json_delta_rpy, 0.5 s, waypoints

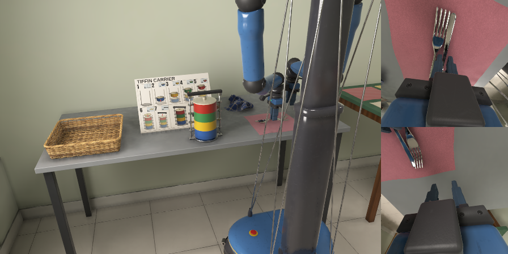R 434 -203 77, 0 0 -100, 100 -1 0, 36. L 354 -63 27, 0 0 -100, -100 0 0, 14. Base. Camera -1108 702 715, 89 -17 -42, -21 -98 -4

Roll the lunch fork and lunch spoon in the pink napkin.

{"right": {"position": {"x": 1.4, "y": 17.4, "z": -12.1}, "grip": 0.43}, "left": {"position": {"x": 38.2, "y": 31.3, "z": 28.0}, "rotation": {"roll": 0.0, "pitch": 0.0, "yaw": -0.5}, "grip": 0.32}, "base": {"forward": 0.0, "left": 0.1, "turn_left": 0.0}}
